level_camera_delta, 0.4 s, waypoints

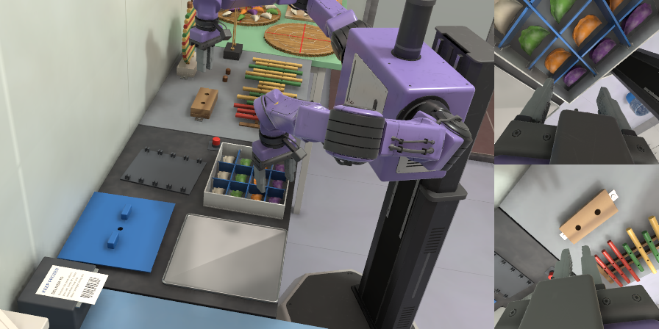R -61 763 1582, 0 100 0, 61 0 79, 18. L 143 841 1137, 14 99 6, 88 -15 45, 70. Base. Camera 926, 5 57 82, 100 -9 0

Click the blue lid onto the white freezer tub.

R500501500500499501500 L497502500503568488500 B500500500
